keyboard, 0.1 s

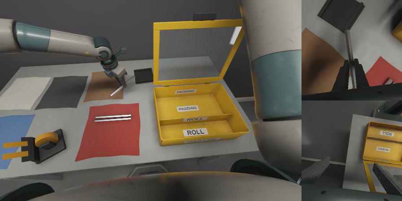R 525 138 407, 0 100 0, -100 0 -10, 128. L -165 515 482, 12 98 17, 79 1 -62, 15. Base. Head -6 54. Camera 1459, 0 82 58, 100 0 0

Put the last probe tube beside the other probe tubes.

L> a6 f2 s20 e4 x6
